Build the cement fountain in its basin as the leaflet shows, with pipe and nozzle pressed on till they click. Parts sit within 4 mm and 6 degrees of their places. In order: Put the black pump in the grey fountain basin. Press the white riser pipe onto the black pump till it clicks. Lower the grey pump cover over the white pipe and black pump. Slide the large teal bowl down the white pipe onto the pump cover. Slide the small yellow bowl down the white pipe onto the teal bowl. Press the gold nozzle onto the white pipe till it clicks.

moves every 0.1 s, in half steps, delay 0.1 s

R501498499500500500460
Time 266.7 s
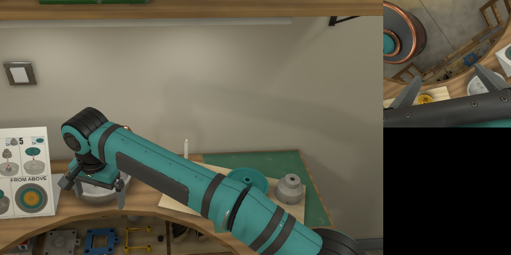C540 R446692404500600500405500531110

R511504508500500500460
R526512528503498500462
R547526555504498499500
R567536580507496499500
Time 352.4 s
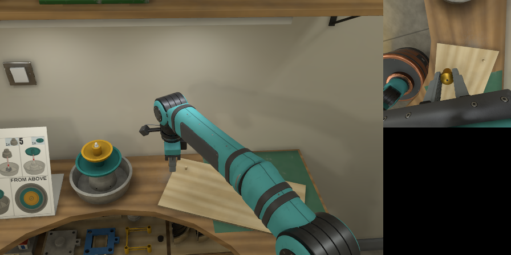C540 R488717462500600500492500600023

R367454531
R366454530
R366454530
R366456530
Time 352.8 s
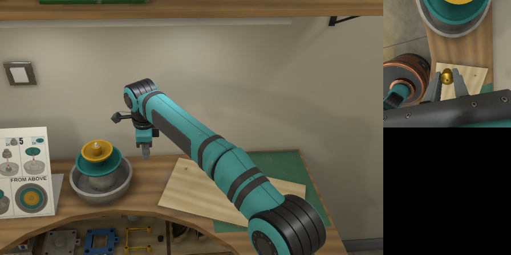C540 R466710468500600500492500600023

R367456531
R367456531
R369462530
R376474529
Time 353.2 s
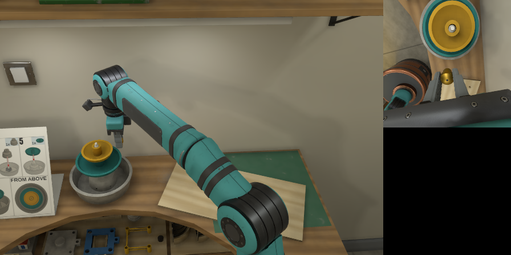C540 R445703474500600500492500600023

R402496521
R436516513
R470518504
hold
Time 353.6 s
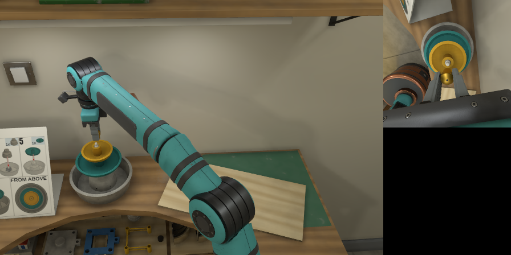C540 R427702478500600500492500600023

R499502499500500500500
hold
hold
hold
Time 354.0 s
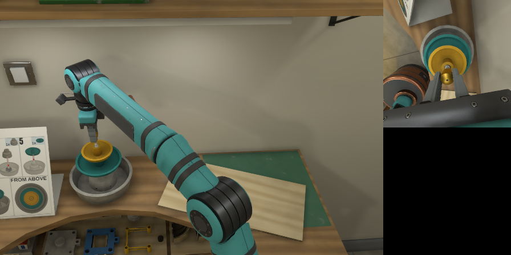C540 R426703479500600500492500600023

hold
hold
R503496497
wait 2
R504502496499500501500
R506506497
R506512497
R503512497499500501500
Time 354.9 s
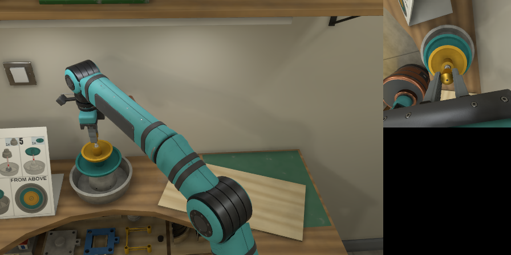C540 R426704478500600500492500600023

R501514499
R501516499
R501520499
R503524497
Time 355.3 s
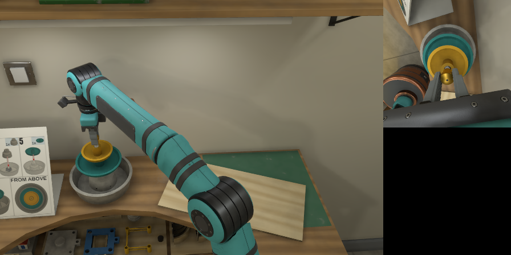C540 R426707479499600499492501600023

R501530496
R501536499
R501540499
R501544499
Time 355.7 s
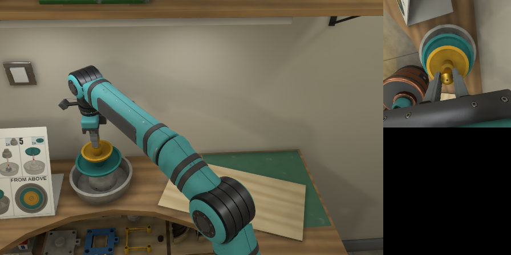C540 R426709478498600500492500600023

R501536499
R501534499
R500522497
R500512497
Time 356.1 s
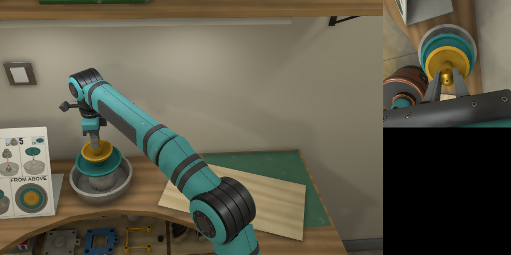C540 R426711479498600500492500600023

R501510496
R503508497
hold
hold
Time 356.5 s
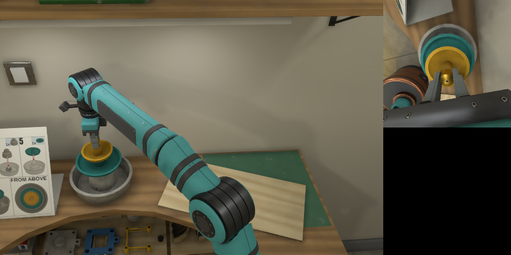C540 R426711479499600500492500600023

R501502496
R501498496
R501496496
R503496497499500499524
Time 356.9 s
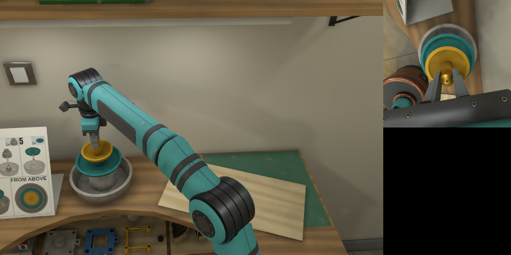C540 R426711479499600499492501600023

hold
hold
hold
R500492497500500500540
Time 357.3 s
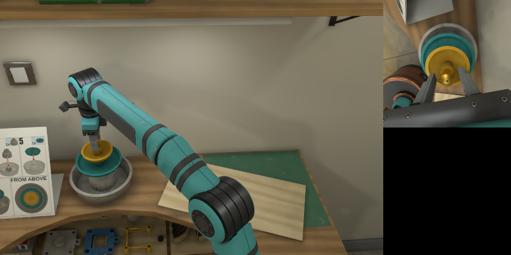C540 R426711479499600499492501600047

R501472496500500500540
R503448494500500500540
R510418482500500500523
R520400463
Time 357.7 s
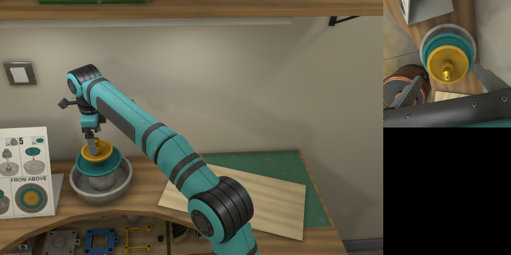C540 R427706478500600499492501600110

R531402438
R539418418
R539446421
R531466435
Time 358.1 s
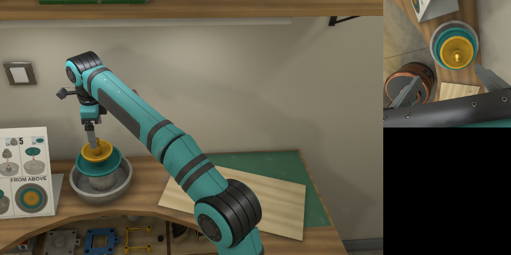C540 R431692469499600499492501600110

R520482460500500500500
hold
hold
hold
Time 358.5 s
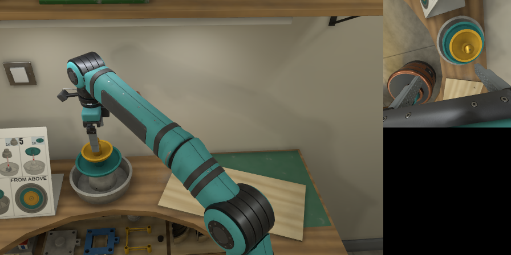C540 R434689463499600499492501600110

hold
hold
hold
hold
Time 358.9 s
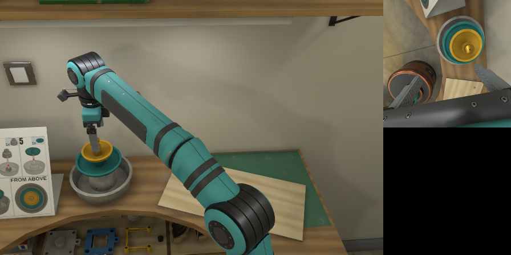C540 R434689463499600499492501600110

hold
hold
hold
hold
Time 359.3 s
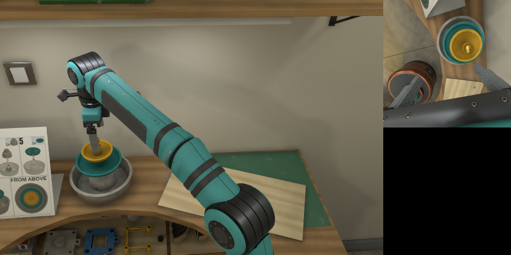C540 R434689463499600499492501600110

done
